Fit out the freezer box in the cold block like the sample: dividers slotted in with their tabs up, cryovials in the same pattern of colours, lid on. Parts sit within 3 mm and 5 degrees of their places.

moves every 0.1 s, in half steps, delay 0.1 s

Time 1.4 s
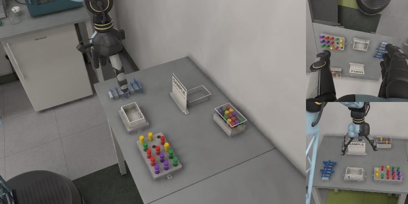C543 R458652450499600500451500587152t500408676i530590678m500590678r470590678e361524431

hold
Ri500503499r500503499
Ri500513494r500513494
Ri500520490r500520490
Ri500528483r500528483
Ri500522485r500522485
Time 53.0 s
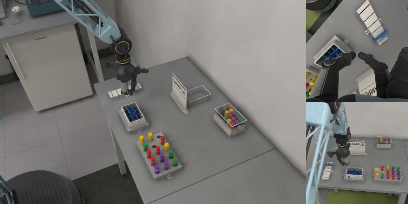C543 R467706492505599513539486591006t500484676i530623658m500513678r470623659e398549451

R496498549500538498500
R494500549500538498500r500503497
R494500549500538500500
R494500549500538500500
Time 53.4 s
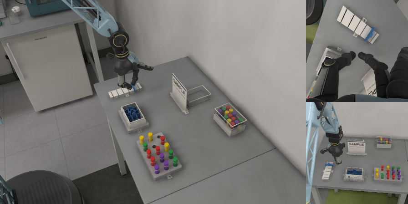C543 R466706502509599511563486577006t500484676i530623659m500513678r470623659e395548463

R496500549500538500500
R495502551500538500500
R495508551500538500500
R494516547500536498500
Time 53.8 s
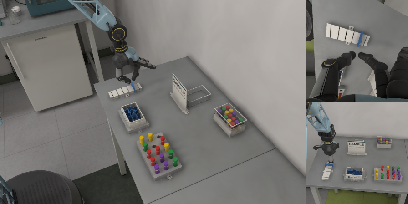C543 R466706512511599508582486556006t500484676i530623659m500513678r470622659e391550476

R496528535500528498500
R499534520500516500500
R501526508500506500500
R500508502
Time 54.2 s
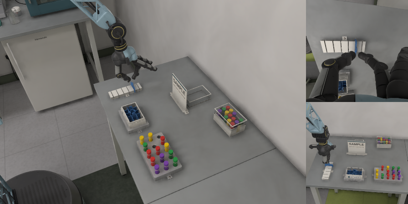C543 R465712520513599505592486538006t500484676i530623659m500513678r470622659e389554487

hold
hold
R502506500
R504512501
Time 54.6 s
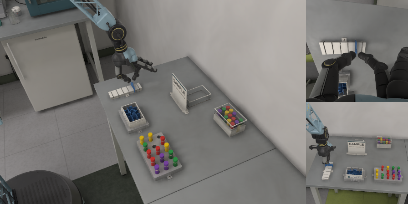C543 R465713520513599505592486537006t500484676i530623659m500513678r470622659e389555488

R502518502
R500524500
R500524500
R500520500
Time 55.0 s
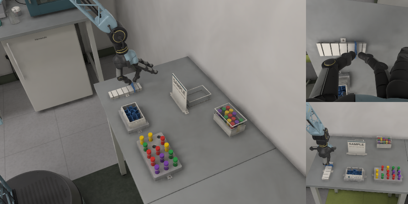C543 R465716520513599505592486538006t500484676i530623659m500513678r470622659e391557489

R500512500
hold
hold
R500500500t500501500i500502498m500499500r500502498
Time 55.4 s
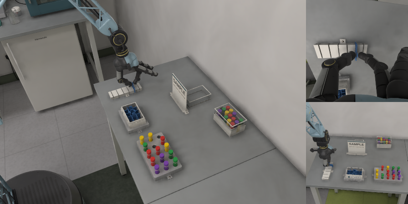C543 R465719520513599505592486538006t500484676i530623659m500513678r470622659e393559489

Rt500505500m500495500
hold
Rt500505500m500495500r500503497
R500498500t500501500m500499500
R500486500t500503498i500501499m500493497r500502498
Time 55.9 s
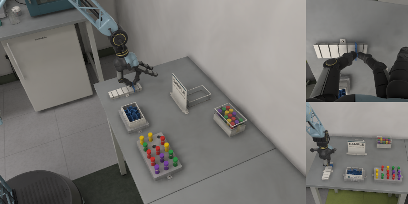C543 R465719520513599505592486538000t500488676i530622659m500510679r470621660e393559489

R500470500t500507497i500497502m500488494r500498501
R500446498500498500500t500509496i500493505m500485493r500494505
R499430494500496500500i500492506r500493505
R501428478500484500500t500509496i500495504r500495504
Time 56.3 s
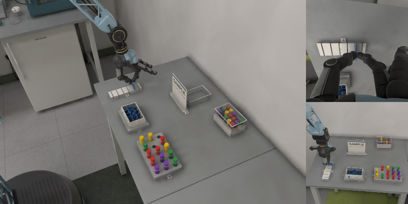C543 R465713520513599505591486538000t500488676i530615665m500509678r470616665e390555488

R505442461500472500500i500498501r500495503
R508466451500466500500r500494504
R507486447500464502500
R505498447498462502500i500502498r500494503
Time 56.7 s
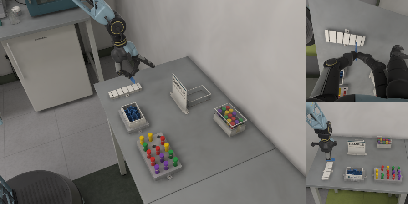C543 R466701512512599508582485556000t500489675i530605672m500509678r470608670e388546473

R507500447500462500500
R505500449500464500500r500496502
R505500447500464500500r500494503
R505500447500464500500
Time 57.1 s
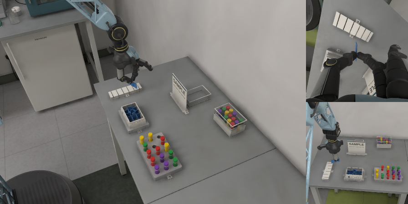C543 R467701503510599510566486574000t500489675i530602674m500509678r470603673e391546464

R505500447500464502500
R505498449500462502500r500496501
R505500449500462500500
R505500449500464500500e510502452
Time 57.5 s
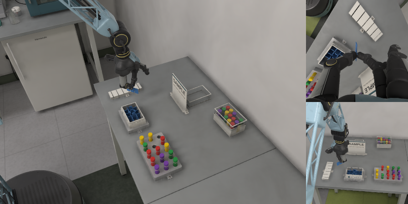C543 R468701492506599512544486589000t500489675i530602674m500509678r470597675e395546451

R505500449500464500500
R505500449500464500500
R505500447500462500500
R505500447500462500500
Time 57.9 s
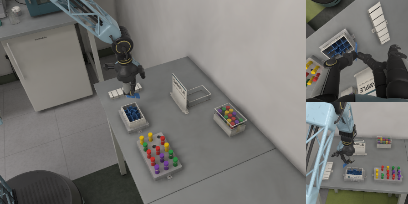C543 R469701481503599514518486597000t500489675i530602674m500509678r470595676e397546441

R505500449500464500500
R505500449500464500500
R505500449500464500500
R507502449500464500500
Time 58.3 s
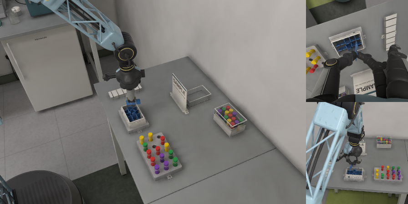C543 R470701469499599514488486598000t500489675i530602674m500509678r470595676e399548427

R506506451498464500500
R505512459498470500500
R502514469500480500500
R502510486500490500500
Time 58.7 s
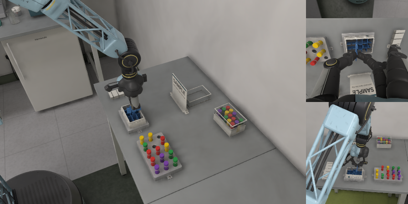C543 R471702460496599513466486593000t500489675i530602674m500509678r470595676e400550421

hold
hold
R498500502500500500500
hold
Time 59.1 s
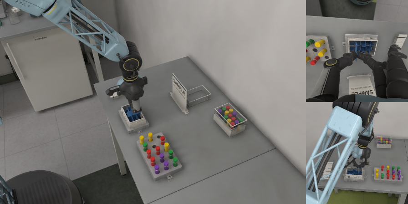C543 R471703458495599513462486592000t500489675i530602674m500509678r470595676e401552420

R502508500
R504514501500498500500
R502524500
R500528500
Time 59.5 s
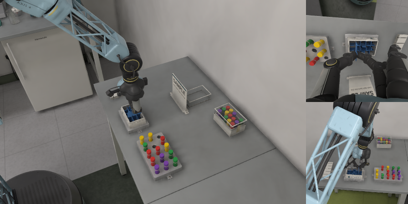C543 R472705458495599513462486591000t500489675i530602674m500509678r470595676e402553420

R500536500
R500538500
R500526500
hold
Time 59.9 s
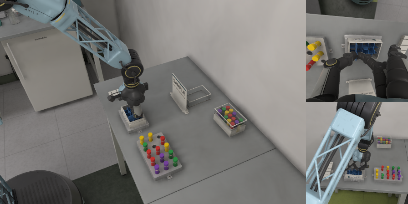C543 R472712458495599513461486591000t500489675i530602674m500509678r470595676e406557420

R498500500
hold
Rt500507497i500505497m500490496
R500500500t500502499i500502499m500497499
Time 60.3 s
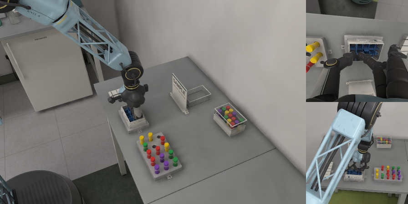C543 R472713458495599513461486591000t500489675i530602674m500509678r470595676e406557420

Rt500499500i500501500m500501500
hold
Rt500499500
Rt500499500i500498501m500500499
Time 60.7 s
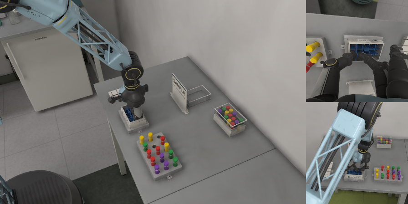C543 R472713458495599513461486591000t500487676i530602674m500510678r470595676e406557420

Rt500497500i500503499m500503500r500505498
Rt500496500m500505500
Ri500505497m500504500r500506497
Rt500498500i500509494m500502500r500514492
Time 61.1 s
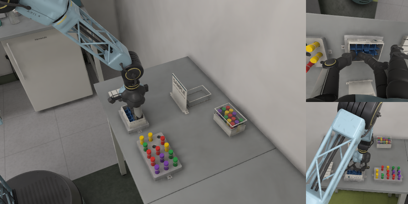C543 R472713458495599513461486591005t500485676i530605672m500513678r470598674e406557420

Ri500510493r500519489
Rr500516490
Ri500507495
Ri500506495r500505496
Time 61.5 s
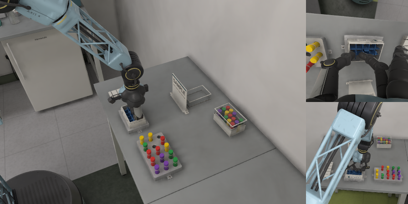C543 R472713458495599513461486591008t500483676i530613667m500515678r470617663e406557420

Ri500506495r500503497
R500496500i500506495
R500480500i500506495r500503497
R501464496500502500500t500498500m500502500r500503497
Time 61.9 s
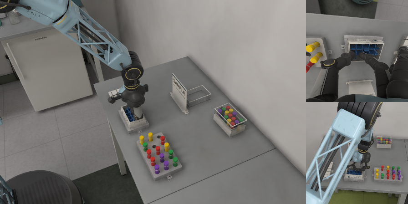C543 R472713458495599513461486591008t500483676i530620661m500515678r470617664e406557420

R511464476498510500500t500494500i500502498m500506500
R524474452498520500500t500493500m500508500r500505496
R535490431498528500500t500494500i500501499
R540498418496534501500i500503497
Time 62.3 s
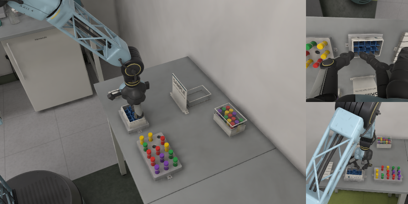C543 R474707454496599512468487594017t500479676i530622659m500519678r470615665e403554419

R543500414496536501500r500505496
R543500414496536501500r500505496
R543500412496538499500i500504496r500504496
R543500414494536499500
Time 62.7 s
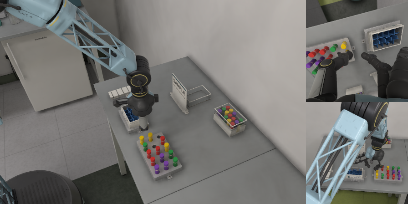C543 R483706436498599511493489599024t500476676i530622660m500523678r470622660e404556414

R543500414494536501500r500503497
R543500414496536501500r500505496
R543502414496536499500
R540504420494534499500r500503497
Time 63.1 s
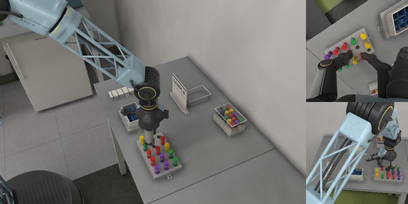C543 R492706418500600508519492598024t500475676i530622659m500523678r470622660e407560411

R529512442496524499500
R518518465498514498500
R508514483498508498500
hold
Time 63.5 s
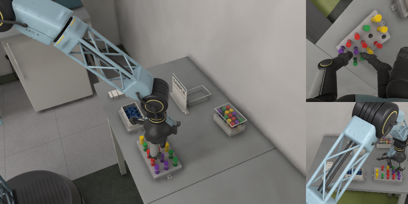C543 R498708405502600505537494593024t500475676i530622659m500523678r470625657e410565408

hold
R498498500
hold
hold
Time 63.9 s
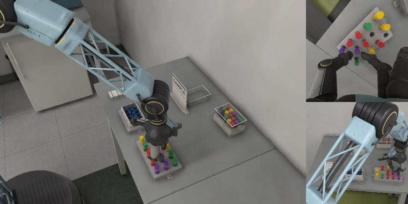C543 R499709404502600505538495592024t500475676i530622659m500523678r470625657e410565409

R501504504
R501510506
R499518504
R498524500
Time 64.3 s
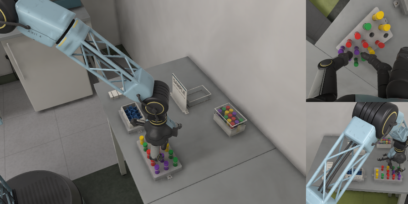C543 R499711405502600505538495592024t500475676i530622659m500523678r470625657e411566409

R500524500
R500520500
R500512500
hold
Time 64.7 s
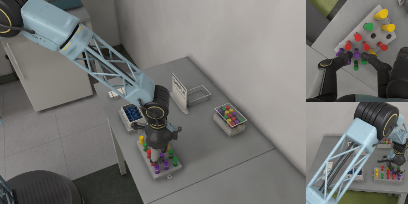C543 R499715405502600505538495592024t500475676i530622659m500523678r470625657e413568409

hold
Rt500502500i500503497m500499500
Rt500505500m500496500
hold
Rt500505500i500503497m500496500
Rt500505500m500496500
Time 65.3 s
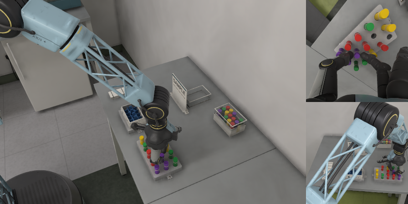C543 R499715405502600505538495592018t500479676i530621660m500520678r470625657e413568409

Rt500501500m500499500
Rt500502499i500503497m500495498r500498502
Rt500505498i500499500m500491497r500493506
R500498500t500507497i500495504m500488496r500493506
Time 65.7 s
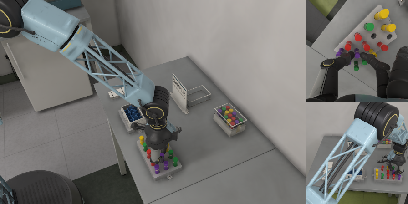C543 R499715405502600505538495592015t500481676i530620661m500519678r470625657e413568409

R500486500i500494505m500489496r500492506
R500470500t500508497i500495504m500489496r500492506
R498446500i500496503r500492506
R497428504r500492505
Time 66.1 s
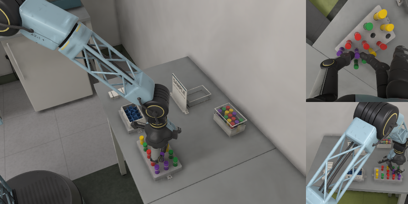C543 R499711405502600505538495592013t500481676i530612668m500518678r470614665e410565409

R494414519500506500500i500497502r500492505
R485418538500516502500r500492505
R476446562500526502500r500492505
R468478579500532502500i500499500r500492504
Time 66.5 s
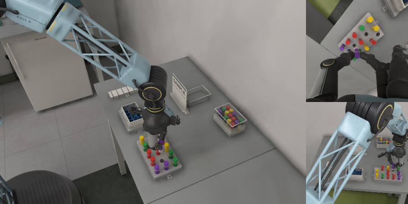C543 R497696409503600505543495590013t500481676i530608670m500518678r470606671e405557413

R465496587500536500500
R465498589500538500500i500498501r500496502
R463498588500538502500i500494503r500496502
R465500587500536502500
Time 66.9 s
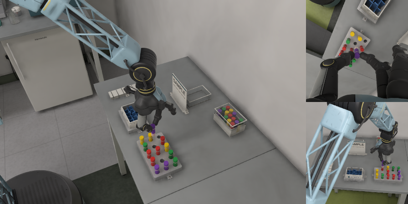C543 R490694426504600504564495576013t500481676i530607671m500518678r470598675e400550425

R463502588500536500500
R463500588500536500500i500495503r500499500
R463500588500534500500
R468502581500532500500
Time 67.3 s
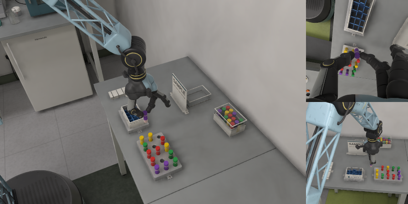C543 R483694444504600503583495556013t500481676i530601674m500518678r470594677e396546439

R476510562500526500500
R483514539502516502500
R492512517502508502500
R499504504
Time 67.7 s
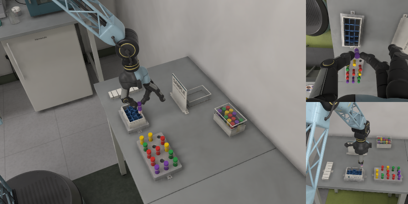C543 R477695457505600502592495540013t500481676i530598676m500518678r470594676e394544449

hold
hold
R500504500
R498508502500500498500
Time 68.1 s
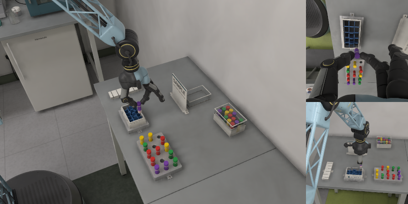C543 R477696458504600502592495539013t500481676i530598676m500518678r470594676e394545449

R498524502
R498540500
R500556500
R500558500
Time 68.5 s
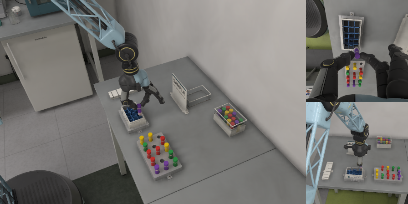C543 R477701458505600502592494539013t500481676i530598676m500518678r470594676e396547449

R500550500
R500540500
R500522500
hold
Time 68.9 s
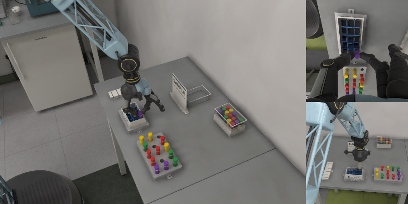C543 R477712458505600502592495539013t500481676i530598676m500518678r470594676e403553450

hold
hold
R500500498
hold
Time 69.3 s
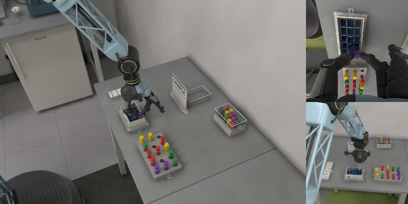C543 R477712458505600502592494539013t500481676i530598676m500518678r470594676e403553450

R500500498
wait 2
Rt500504499m500494498
Rt500499500m500499500
Rm500501500
hold
Rt500499500m500501500
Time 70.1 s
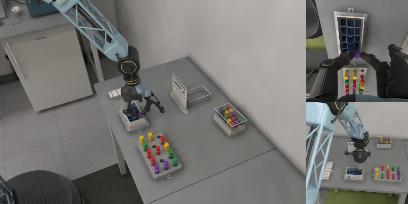C543 R477712458505600502592494539016t500480676i530598676m500519678r470594676e403553450

Rm500501500
Rt500496500m500503500
Rt500497500
Rt500497500i500509495r500510495
Ri500515491r500519489
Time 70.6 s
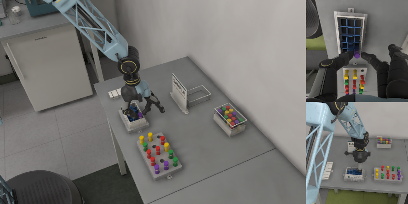C543 R477712458505600502592494539022t500477676i530598676m500522678r470595676e403553450

Ri500515490r500520488
Ri500514490r500519487
Ri500513490r500513491
Ri500511492r500508494
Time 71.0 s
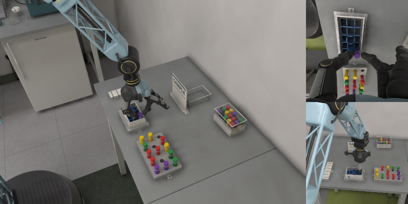C543 R477712458505600502592494539023t500476676i530616664m500522678r470618662e403553450

Rr500504497
hold
Ri500501499r500502498
R500500502
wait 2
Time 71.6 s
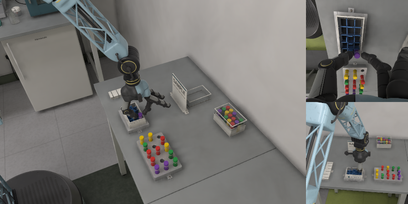C543 R477712458505600502592494539023t500476676i530623659m500522678r470623659e403553450

Rr500503497
hold
R498496500
R498480500
R499464496
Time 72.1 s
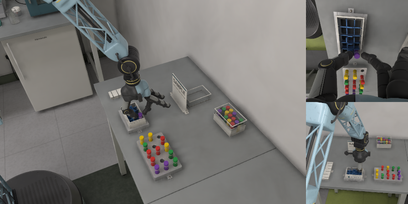C543 R477712458505600502592494539023t500476676i530623659m500522678r470622659e403553450

R504460481500490500500
R505470463500480500500
R509484446500472500500
R508494440500466502500
